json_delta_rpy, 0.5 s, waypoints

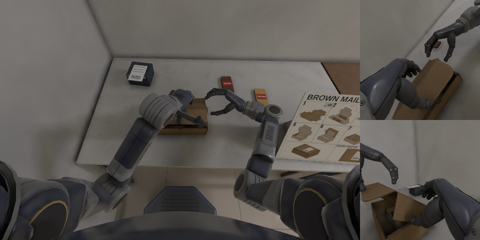R 492 -129 124, -2 86 -51, 74 35 57, 57, tips 15 11 124, 21 82 126, 4 82 125, -12 84 122, -29 85 110. L 424 -16 178, 13 -6 -99, -90 40 -14, 75, tips 15 -2 124, 21 -92 125, 4 -92 125, -13 -93 122, -28 -93 108. Base. Head 0 60. Camera 99 0 682, 50 0 -87, 1 -100 0

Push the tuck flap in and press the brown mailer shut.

{"right": {"position": {"x": 64.8, "y": -6.5, "z": 4.5}, "rotation": {"roll": -13.1, "pitch": -8.9, "yaw": 12.0}, "grip": 0.79, "thumb": {"thumb_x": -0.2, "thumb_y": -9.3, "thumb_z": -0.4}, "index": {"index_x": 0.0, "index_y": 9.8, "index_z": -0.2}, "middle": {"middle_x": 0.1, "middle_y": 10.2, "middle_z": -0.6}, "ring": {"ring_x": -1.0, "ring_y": 9.8, "ring_z": 0.0}, "little": {"little_x": 0.8, "little_y": 9.2, "little_z": -2.6}}, "left": {"position": {"x": 0.7, "y": -0.4, "z": 0.5}, "thumb": {"thumb_x": -0.3, "thumb_y": -0.2, "thumb_z": 0.4}, "index": {"index_x": 0.0, "index_y": -0.2, "index_z": 0.0}, "middle": {"middle_x": 0.1, "middle_y": 0.1, "middle_z": -0.2}, "ring": {"ring_x": 0.0, "ring_y": 0.9, "ring_z": 0.1}, "little": {"little_x": 0.2, "little_y": -0.3, "little_z": 0.7}}, "head": {"pan": 0.1, "tilt": 0.0}}
